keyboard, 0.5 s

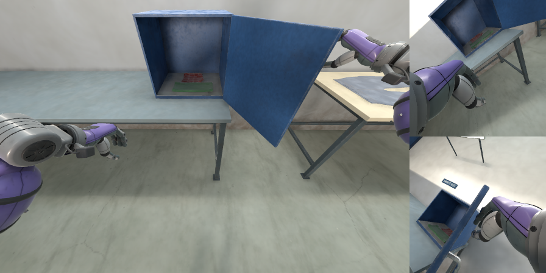R 355 135 485, -42 62 67, -33 -79 52, 15, tips 15 32 124, 21 62 125, 4 62 125, -12 62 122. L -278 344 283, 1 99 12, -6 12 -99, 33, tips 15 -23 124, 21 -71 125, 4 -72 125, -12 -72 121. Base. Head 0 45. Camera 1307, 0 71 71, 100 0 0

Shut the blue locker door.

R> a39 s15 L> x1
